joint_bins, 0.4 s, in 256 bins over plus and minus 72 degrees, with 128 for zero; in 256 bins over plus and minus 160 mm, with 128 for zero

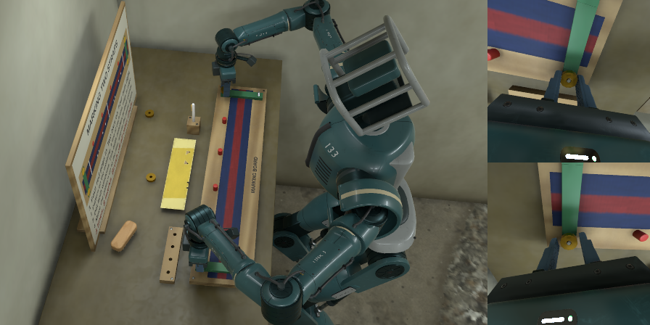R joints 106 82 -114 104 -90 82 11, 392 -444 847, 0 0 -100, -19 98 0, 38. L joints 96 50 -105 107 91 -79 -129, 444 224 845, 0 0 -100, 8 100 0, 27. Torso joints 316. Base. Camera 398 1006 2262, -4 -62 -78, -100 0 5

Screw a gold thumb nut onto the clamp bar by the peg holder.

124 128 132 128 128 128 43 88 127 128 128 128 128 128 77 97 129 128 128 128
